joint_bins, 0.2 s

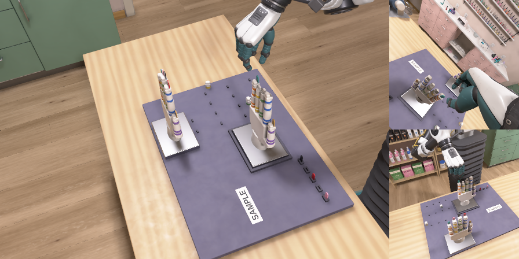R joints 16 51 128 48 -93 26, 446 -348 1142, 0 0 -100, 100 6 0, 14, tips 15 27 125, 16 67 125, 6 44 74, -10 41 66, -22 39 60. Torso joints 451. Base. Camera 894 260 1783, -26 -60 -76, -87 49 -9

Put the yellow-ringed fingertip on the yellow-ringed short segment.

130 125 128 126 125 127 36 128 128 128 128 128 128 128 128 128 128 128 128 128 128 128 128 122 100 128
